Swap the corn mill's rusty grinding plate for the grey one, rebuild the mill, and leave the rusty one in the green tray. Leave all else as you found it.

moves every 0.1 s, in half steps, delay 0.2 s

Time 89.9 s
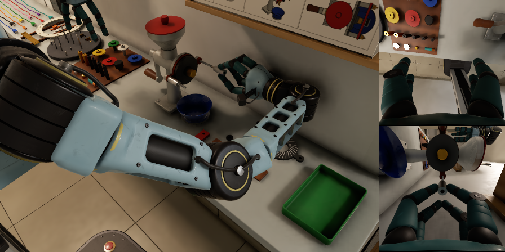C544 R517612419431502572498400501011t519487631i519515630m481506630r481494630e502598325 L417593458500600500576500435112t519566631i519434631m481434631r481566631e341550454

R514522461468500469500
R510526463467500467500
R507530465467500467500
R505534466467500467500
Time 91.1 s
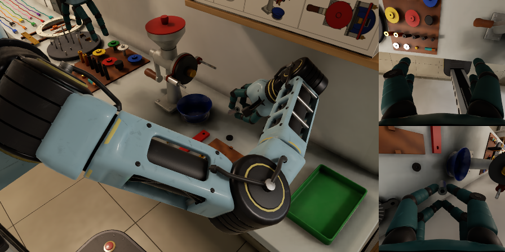C544 R524630400454574549449433553011t519487631i519515630m481506630r481494630e511588306 L417593458500600500576500435112t519566631i519434631m481434631r481566631e341550454

R504522468464500467500
R504518468464500467500
R505512469467500467500
R505508469467500467500
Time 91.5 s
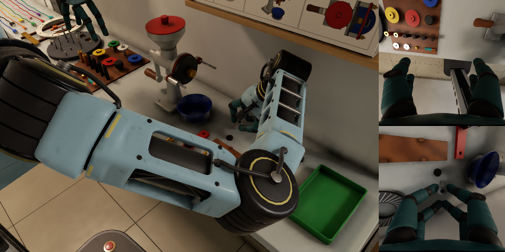C544 R525636394471590532438457565011t519487631i519515630m481506630r481494630e513585305 L417593458500600500576500435112t519566631i519434631m481434631r481566631e341550454

R505502469465500469500
R506500471466500470500
R504506478472500475500
R501512487480500482500
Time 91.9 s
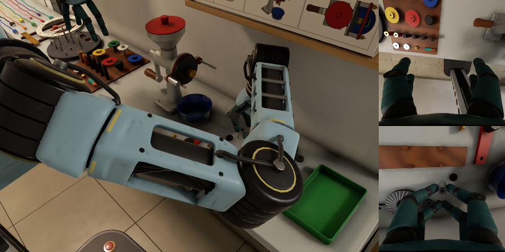C544 R527638389490599512432484572011t519487631i519515630m481506630r481494630e514583307 L417593458500600500576500435112t519566631i519434631m481434631r481566631e341550454

R498512494
hold
R499502498499500498500
hold
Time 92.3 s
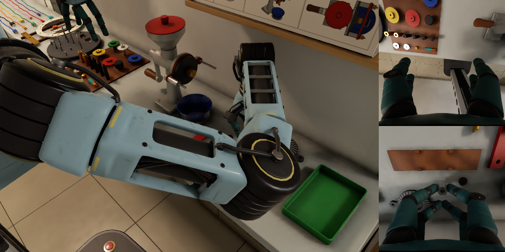C544 R527639386500600501431499573011t519487631i519515630m481506630r481494630e514583310 L417593458500600500576500435112t519566631i519434631m481434631r481566631e341550454

hold
R499504498500498500500
R499508496
R499512496
R499512496t500505498i500492497m500493497r500507497
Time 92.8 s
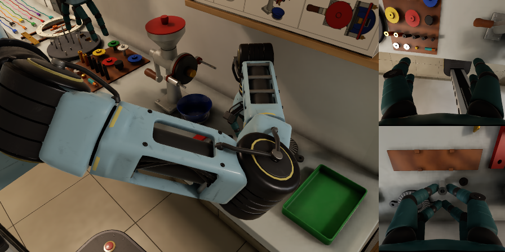C544 R527640386500600500431500572011t519487631i519515630m481506630r481494630e514583310 L417593458500600500576500435112t519566631i519434631m481434631r481566631e341550454

Rt500502499i500497499m500498499r500502499
Rt500499500i500501500m500501500r500499500
Rt500497500i500503500m500503500r500497500
Rt500495500i500505500m500505500r500495500
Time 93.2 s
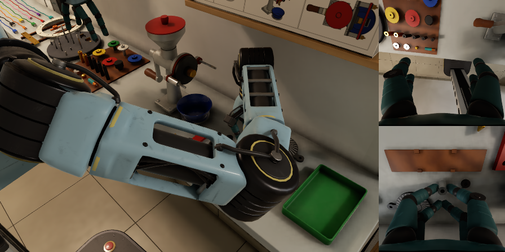C544 R528642386500600500431500572012t519487631i519515630m481506630r481494630e514584310 L417593458500600500576500435112t519566631i519434631m481434631r481566631e341550454

Rt500491500i500510500m500512500r500487500
Rt500494500i500507500m500512500
Ri500501500r500490500
Rm500505500
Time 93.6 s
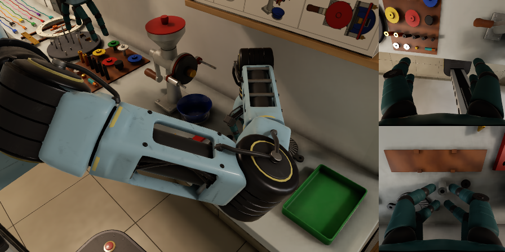C544 R527642386500600500431500572026t519480631i519522631m481514630r481486631e514584310 L417593458500600500576500435112t519566631i519434631m481434631r481566631e341550454

hold
hold
R498498501e490518507
Re475542510
Re462562515
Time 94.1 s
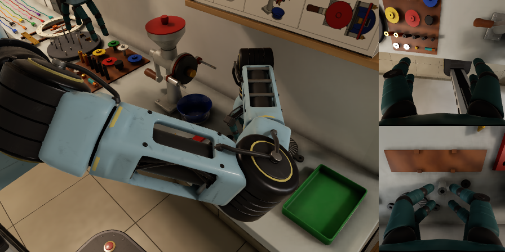C544 R527642386500600500431500572027t519478631i519521630m481521630r481479631e514584310 L417593458500600500576500435112t519566631i519434631m481434631r481566631e341550454

R499500498499500498500e452568519
Re446568524
Re441566530
Re437562536
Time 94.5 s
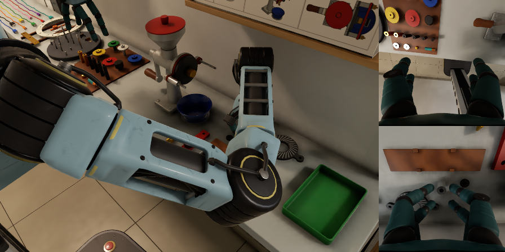C544 R527642386500600501431499572027t519478631i519521630m481521630r481479631e509592312 L417593458500600500576500435112t519566631i519434631m481434631r481566631e341550454

R498502497e446548531
Re468526521
hold
R500498497
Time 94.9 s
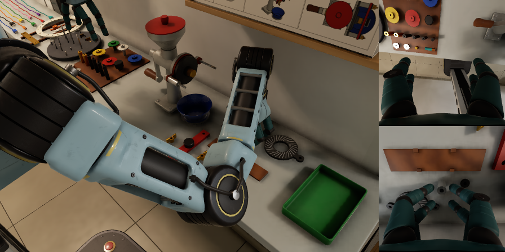C544 R527642386500600500431499572027t519478631i519521630m481521630r481479631e498603317 L417593458500600500576500435112t519566631i519434631m481434631r481566631e341550454

hold
hold
R499484498e512490499
R497468500501500502500t500498500i500503500m500503500r500498500e521482495
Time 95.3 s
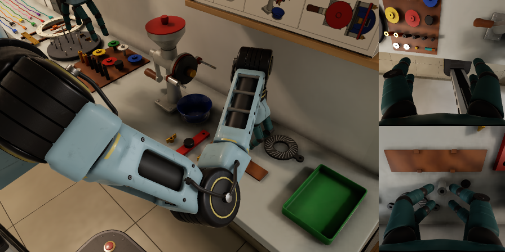C544 R527642386500600500431500572027t519478631i519521630m481521630r481479631e497604317 L417593458500600500576500435112t519566631i519434631m481434631r481566631e341550454

R490458500508500504500e524480482
R478458501520500510500e519484469
R460456506534500517500e511490447
R445456510548500525500e496500436
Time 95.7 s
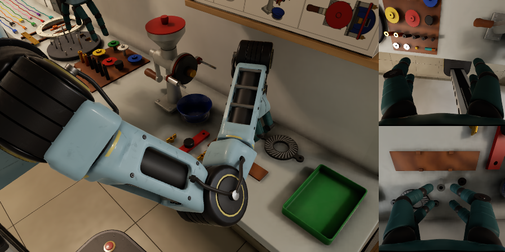C544 R527638386500600501431499572030t519477631i519523631m481523630r481477631e499602316 L417593458500600500576500435112t519566631i519434631m481434631r481566631e341550454

R441452518553502533500
R448450523556502541500
R461448528554500545500
R472448530552498549500
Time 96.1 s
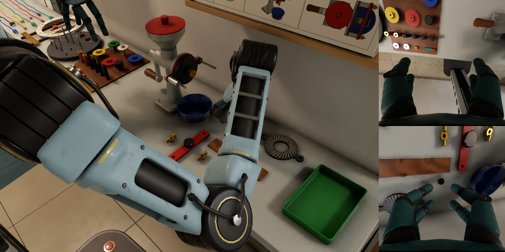C544 R517629389485594529434468568032t519476631i519524631m481524630r481477631e500602306 L417593458500600500576500435112t519566631i519434631m481434631r481566631e341550454

R483452532548496549500
R489456533547496552500
R494462536547494552500
R494466536547494552500e477520546
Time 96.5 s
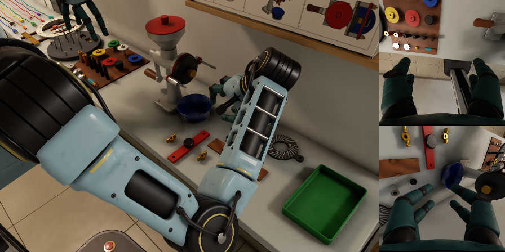C544 R512620395459573555448432552032t519476631i519524631m481524630r481477631e495605305 L417593458500600500576500435112t519566631i519434631m481434631r481566631e341550454

R492474537546494551500e474520553
R488480538546494551500
R482488543545494549500
R474494546546496546500
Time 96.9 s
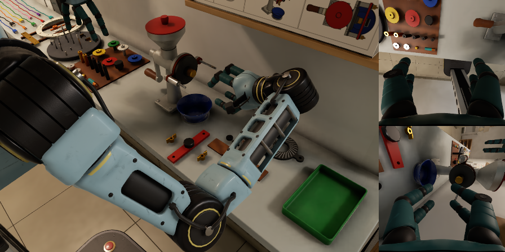C544 R510614402439539568472408528032t519476631i519524631m481524630r481477631e491609312 L417593458500600500576500435112t519566631i519434631m481434631r481566631e341550454

R462498550535498534500
R454500553524500522500
R453500548
R461500538
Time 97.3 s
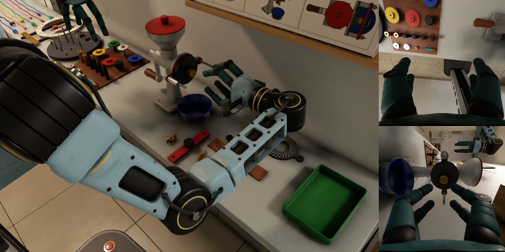C544 R505612411431504572497400503032t519476631i519524631m481524630r481477631e485611321 L417593458500600500576500435112t519566631i519434631m481434631r481566631e341550454

R475500520500500500500
hold
hold
hold
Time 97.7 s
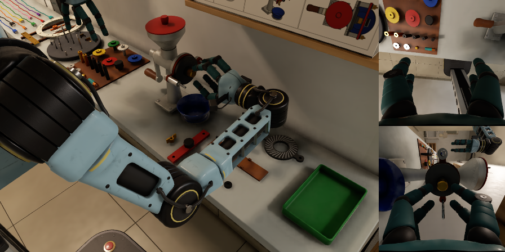C544 R499612417431500572500400500032t519476631i519524631m481524630r481477631e482612325 L417593458500600500576500435112t519566631i519434631m481434631r481566631e341550454

R495498504
R491496509e494500512
R489496513
R490496510
hold
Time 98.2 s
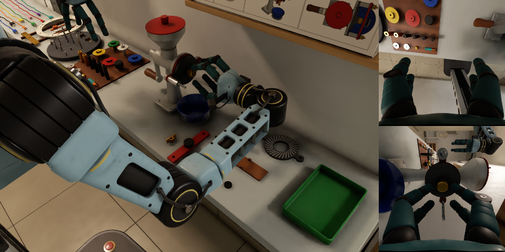C544 R499612418431500572500400500032t519476631i519524631m481524630r481477631e481613325 L417593458500600500576500435112t519566631i519434631m481434631r481566631e341550454

hold
hold
Rt500505500i500496500m500496500r500504500
hold
Rt500505500
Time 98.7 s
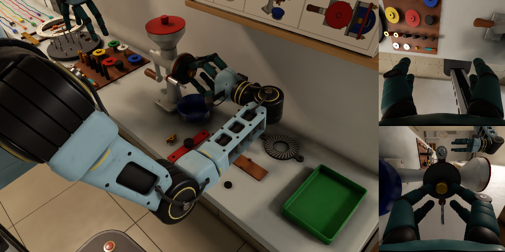C544 R497611420431500572500400500032t519476631i519524631m481524630r481477631e480613327 L417593458500600500576500435112t519566631i519434631m481434631r481566631e341550454

Rt500505500i500496500m500496500r500504500
Rt500505500r500504500
Rt500505500i500496501m500497501
Rt500499500i500499501m500496501r500504501
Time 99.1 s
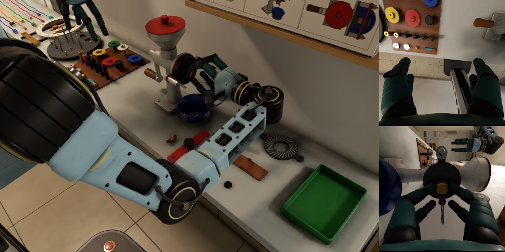C544 R497611420431500572500400500022t519482631i519520630m481520630r481481631e480613327 L417593458500600500576500435112t519566631i519434631m481434631r481566631e341550454

R499498498i500501500r500504500
Rm500495500r500504500
Rm500494500r500505500
Rt500501500m500494500r500505500
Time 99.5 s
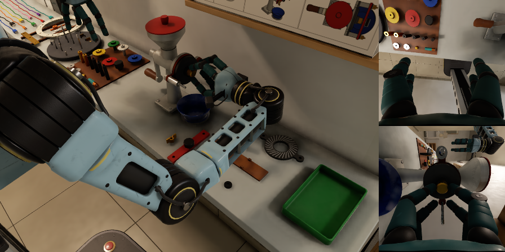C544 R497611420431500572500400500021t519482632i519519632m481516631r481485631e480613327 L417593458500600500576500435112t519566631i519434631m481434631r481566631e341550454

Rm500495500r500505500
Rm500494500r500505500
Rm500494500r500505500
Rt500502500i500499500m500499500r500501500
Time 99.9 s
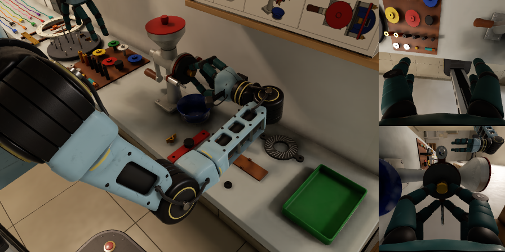C544 R497611420431500572500400500022t519482631i519520631m481510631r481490631e480613327 L417593458500600500576500435112t519566631i519434631m481434631r481566631e341550454

Rt500505498i500494498m500495497r500504497
Rt500508497i500489497m500491495r500509495
Rt500509496i500487496m500488493r500512494
Rm500489494
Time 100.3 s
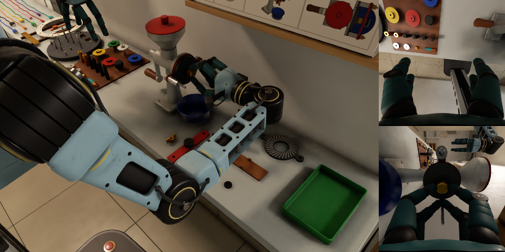C544 R497611420431500572500400500019t519484631i519519631m481506631r481493631e480613327 L417593458500600500576500435112t519566631i519434631m481434631r481566631e341550454

hold
hold
hold
R507498490
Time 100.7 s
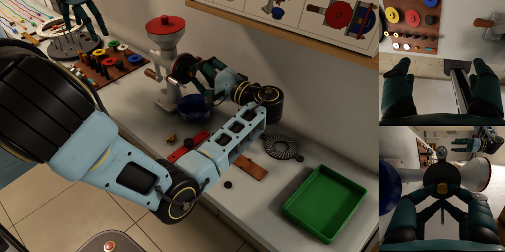C544 R497611420431500572500400500017t519485630i519518630m481505630r481494630e480613327 L417593458500600500576500435112t519566631i519434631m481434631r481566631e341550454

R516498478
R528498463494500495500
R535498445486500488500
R535498433478500479500
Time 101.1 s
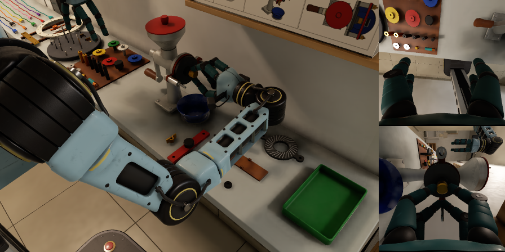C544 R499611418431501572500400500017t519485630i519518631m481505630r481494630e481613326 L417593458500600500576500435112t519566631i519434631m481434631r481566631e341550454

R534500424473500473500e527492446
R527504421468500469500e525490442
R523508422467500467500
R521512423467498467500
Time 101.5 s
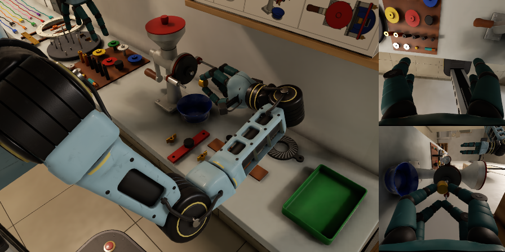C544 R505612406432520571486402514017t519485630i519518631m481505630r481494630e485612318 L417593458500600500576500435112t519566631i519434631m481434631r481566631e341550454

R521516423467498467500
R519522424465498469500
R519526424464500467500
R519528424464500467500
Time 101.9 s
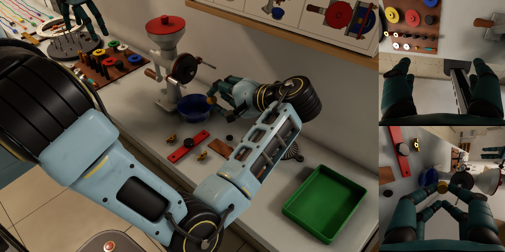C544 R510615393439547564467412533017t519485630i519518631m481505630r481494630e489609307 L417593458500600500576500435112t519566631i519434631m481434631r481566631e341550454

R518532423465500469500e524464434
R518534423465500469500e521462433
R518534423465498469500t500507498i500487495
R519534424465498469500
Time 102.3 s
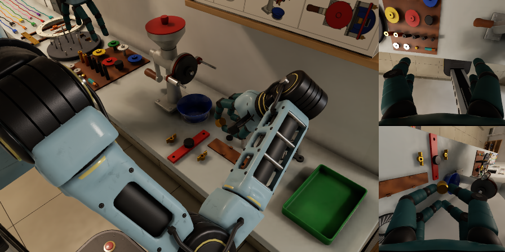C544 R514621379451570552452429551017t519485630i519518631m481505630r481494630e493605296 L417593458500600500576500435112t519566631i519434631m481434631r481566631e341550454

R519534424465498469500
R518536426465500469500
R518534426464500467500
R516534427465500466500
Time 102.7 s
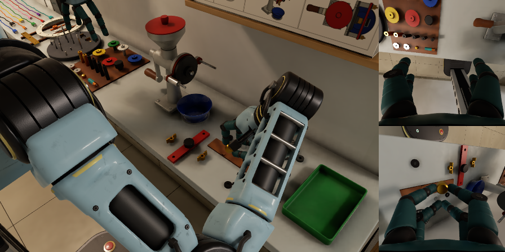C544 R518628365467588535439452563017t519484630i519517630m481505630r481494630e495599285 L417593458500600500576500435112t519566631i519434631m481434631r481566631e341550454

R517532428465500466500
R515534432465500469500
R513538439466500470500
R506540457474500477500
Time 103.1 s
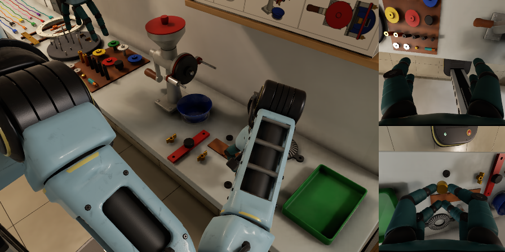C544 R522634352486598516433479571017t519484630i519517630m481505630r481494630e495593277 L417593458500600500576500435112t519566631i519434631m481434631r481566631e341550454

R501538474484500484500
R500526490491500491500
hold
hold
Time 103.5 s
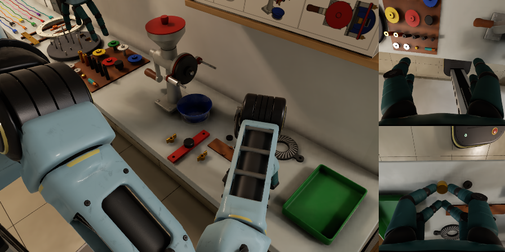C544 R523641345499600501431499572017t519484630i519517630m481505630r481494630e495590273 L417593458500600500576500435112t519566631i519434631m481434631r481566631e341550454

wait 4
R497498500
hold
hold
hold
R499504498
R499510498
R498514497
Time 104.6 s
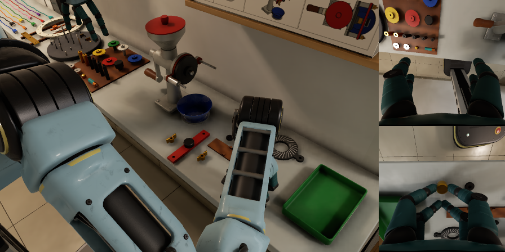C544 R523642345500600500431500572017t519484630i519517630m481505630r481494630e495590274 L417593458500600500576500435112t519566631i519434631m481434631r481566631e341550454

R498512497t500506498i500491496m500492496r500508496
R499508498t500502500i500497499m500497499r500503499
Rt500499500i500501500m500501500r500499500
Rt500497500i500503500m500503500r500497500
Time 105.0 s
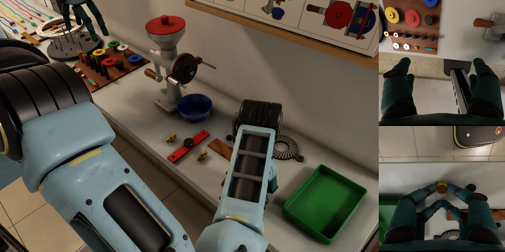C544 R523645345500600500431500572017t519484630i519517630m481505630r481494630e494590274 L417593458500600500576500435112t519566631i519434631m481434631r481566631e341550454

Rt500495500i500505500m500505500r500495500
Rt500490500i500510500m500515500r500485500
Rt500493500i500506500m500515500
Rt500494500i500501500m500512500
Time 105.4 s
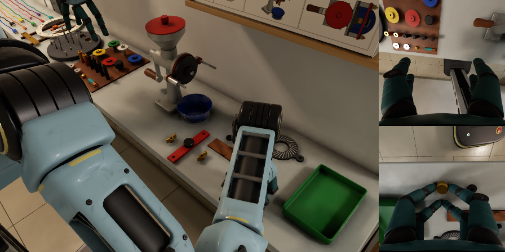C544 R523645345500600500431500572023t519481631i519520630m481508630r481491630e494590274 L417593458500600500576500435112t519566631i519434631m481434631r481566631e341550454

Rt500500501r500494500
Rt500502500
hold
Rt500502500i500499501
